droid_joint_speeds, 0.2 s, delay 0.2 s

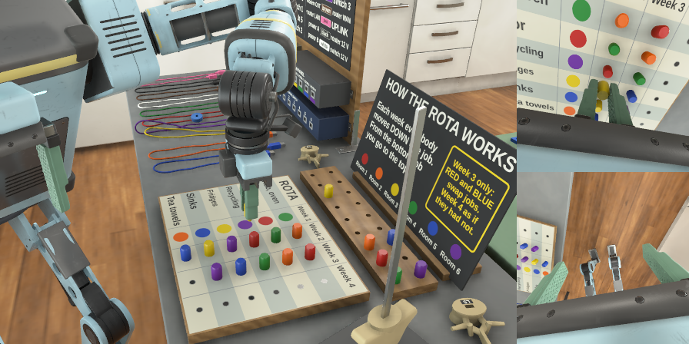R joints 151 27 -95 94 -64 97 -113, 492 -108 1043, 0 0 -100, 0 -100 0, 110. L joints -33 122 60 123 96 -76 121, 437 277 839, -1 1 -100, 87 -49 -1, 16. Torso joints 322. Base. Camera 917 -196 1307, -60 62 -51, 72 69 -1

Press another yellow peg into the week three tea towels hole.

[-0.01, 0.00, 0.00, 0.00, 0.00, 0.00, 0.00, 0.00, -0.18, 0.62, 0.18, -0.12, -0.01, 0.12, 0.48, 1.00, 0.003, 0.000, 0.000, 0.00]
